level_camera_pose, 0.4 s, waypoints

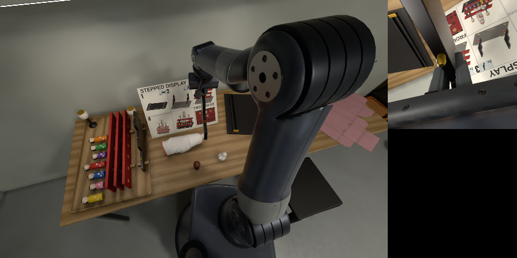R 38 492 506, 2 96 29, -100 3 -4, 12. Base. Head 6 57. Camera 825, 0 84 54, 100 0 0
R510623377502596529400503496012 B500500500 E500500

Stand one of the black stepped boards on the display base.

R539629397504597524400503503000
